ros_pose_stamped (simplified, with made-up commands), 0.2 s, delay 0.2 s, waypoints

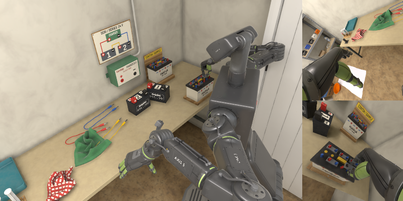R 249 -547 180, 0 0 -100, 91 -41 0, 7, tips 15 30 124, 16 59 126, 6 45 64, -10 42 58, -22 41 52. L 296 399 305, -1 1 -100, -96 -29 1, 96, tips 15 12 123, 21 -106 124, 4 -106 125, -13 -107 122, -28 -104 102. Base. Camera -21 816 1040, 37 -70 -61, -91 -40 -10
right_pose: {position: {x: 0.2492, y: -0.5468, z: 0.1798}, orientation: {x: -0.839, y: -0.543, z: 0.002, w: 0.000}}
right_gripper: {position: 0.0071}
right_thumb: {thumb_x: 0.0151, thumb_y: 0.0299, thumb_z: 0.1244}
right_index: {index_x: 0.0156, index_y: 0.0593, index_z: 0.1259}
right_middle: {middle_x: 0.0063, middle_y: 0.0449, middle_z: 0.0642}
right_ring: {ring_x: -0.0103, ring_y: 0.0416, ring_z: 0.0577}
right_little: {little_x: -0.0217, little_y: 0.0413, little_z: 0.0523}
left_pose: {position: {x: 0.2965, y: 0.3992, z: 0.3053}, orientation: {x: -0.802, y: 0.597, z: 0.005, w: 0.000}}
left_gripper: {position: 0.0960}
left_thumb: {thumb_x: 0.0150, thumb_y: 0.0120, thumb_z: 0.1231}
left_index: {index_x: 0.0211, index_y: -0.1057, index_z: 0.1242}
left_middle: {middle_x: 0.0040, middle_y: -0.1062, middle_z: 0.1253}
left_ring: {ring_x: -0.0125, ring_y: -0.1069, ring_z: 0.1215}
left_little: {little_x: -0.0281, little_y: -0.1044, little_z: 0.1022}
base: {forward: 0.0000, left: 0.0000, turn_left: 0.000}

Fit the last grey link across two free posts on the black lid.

right_pose: {position: {x: 0.2511, y: -0.5460, z: 0.1778}, orientation: {x: -0.839, y: -0.543, z: 0.002, w: 0.000}}
right_gripper: {position: 0.0000}
right_thumb: {thumb_x: 0.0159, thumb_y: 0.0384, thumb_z: 0.1219}
right_index: {index_x: 0.0175, index_y: 0.0505, index_z: 0.1229}
right_middle: {middle_x: 0.0063, middle_y: 0.0448, middle_z: 0.0640}
right_ring: {ring_x: -0.0095, ring_y: 0.0410, ring_z: 0.0583}
right_little: {little_x: -0.0213, little_y: 0.0409, little_z: 0.0525}
left_pose: {position: {x: 0.2973, y: 0.3992, z: 0.3053}, orientation: {x: -0.799, y: 0.602, z: 0.004, w: -0.001}}
base: {forward: 0.0000, left: 0.0002, turn_left: 0.000}
